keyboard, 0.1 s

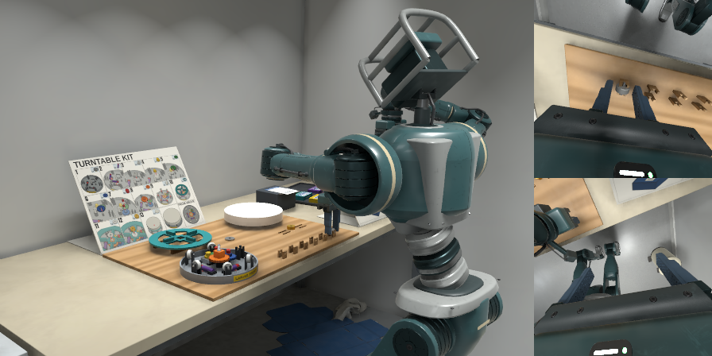R 399 268 1653, 0 100 -1, 73 0 68, 110. L 214 496 1604, 0 100 0, -64 0 -77, 35. Base. Camera 531, 0 20 98, 100 -1 0

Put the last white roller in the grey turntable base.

-
